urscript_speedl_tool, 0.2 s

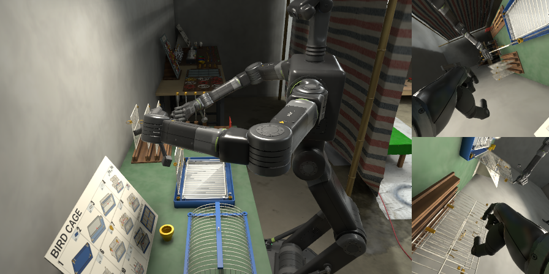R -198 580 1411, -99 16 -5, 5 0 -100, 29, tips 16 16 107, 16 78 108, 6 44 74, -10 40 66, -21 40 60. L -209 407 901, -72 36 59, -63 0 -77, 28, tips 16 -17 106, 16 -77 108, 6 -44 74, -10 -40 66, -21 -39 59. Base. Camera 752, -1 44 90, 100 2 0

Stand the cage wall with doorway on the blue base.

speedl(in_tool([-0.005, -0.005, 0.001, 0.00, 0.00, 0.00]), a=5) # right
rq_move(177) # right
set_thumb([0.000, 0.000, 0.000]) # right
set_index([0.000, 0.000, 0.000]) # right
set_middle([0.000, 0.000, 0.000]) # right
set_ring([0.000, 0.000, 0.000]) # right
set_little([0.000, 0.000, 0.000]) # right
speedl(in_tool([0.000, 0.000, 0.000, 0.00, 0.00, 0.00]), a=5) # left
rq_move(180) # left
set_thumb([0.000, 0.000, 0.000]) # left
set_index([0.000, 0.000, 0.000]) # left
set_middle([0.000, 0.000, 0.000]) # left
set_ring([0.000, 0.000, 0.000]) # left
set_little([0.000, 0.000, 0.000]) # left
set_base([0.000, 0.000, 0.00])
